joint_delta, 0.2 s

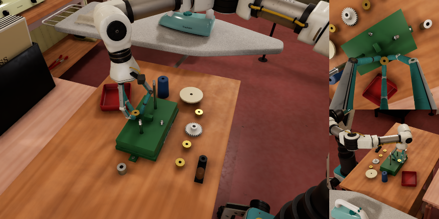R joints 105 19 -100 70 -77 90 -167, 608 -7 63, -10 -1 -99, 79 61 -8, 21, tips 0 -17 199, 16 8 199, -14 8 198. Torso joints 244. Camera 286 424 598, 32 -64 -70, -90 -44 -1

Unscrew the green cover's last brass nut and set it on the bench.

R501498500498502501500486t500504499i494496499m505498499
